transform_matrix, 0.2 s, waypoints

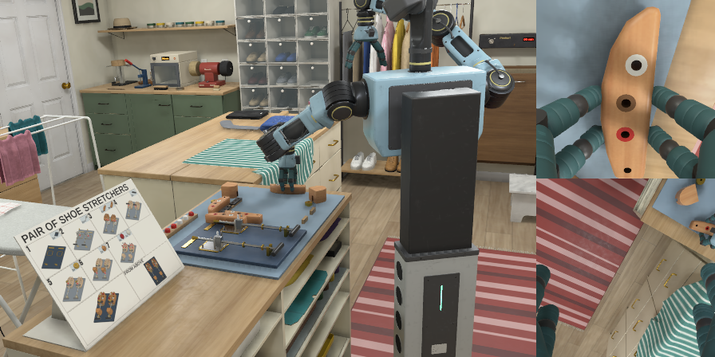R 469 63 1375, 0 0 -100, 0 100 0, 112, tips 19 -66 131, 19 66 131, -19 66 131, -19 -66 131. L 490 362 919, 0 0 -100, 95 -30 0, 32, tips 19 25 130, 19 -24 131, -19 -24 131, -19 24 130. Base. Camera -1503 590 1605, 95 -7 -31, -9 -99 -5
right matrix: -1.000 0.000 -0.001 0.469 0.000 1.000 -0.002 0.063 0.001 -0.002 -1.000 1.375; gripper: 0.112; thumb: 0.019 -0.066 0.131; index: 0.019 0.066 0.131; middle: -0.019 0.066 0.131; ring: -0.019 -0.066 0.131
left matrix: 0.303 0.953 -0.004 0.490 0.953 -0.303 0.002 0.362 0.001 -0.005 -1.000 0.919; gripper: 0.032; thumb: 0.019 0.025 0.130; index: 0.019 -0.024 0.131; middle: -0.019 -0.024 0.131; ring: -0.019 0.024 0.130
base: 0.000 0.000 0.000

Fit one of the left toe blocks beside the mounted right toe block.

right matrix: -1.000 0.000 0.000 0.469 0.000 1.000 -0.002 0.062 0.000 -0.002 -1.000 1.375
left matrix: 0.303 0.953 -0.004 0.490 0.953 -0.303 0.003 0.362 0.001 -0.004 -1.000 0.928; gripper: 0.017; thumb: 0.019 0.012 0.126; index: 0.019 -0.001 0.122; middle: -0.019 0.000 0.122; ring: -0.019 0.002 0.122
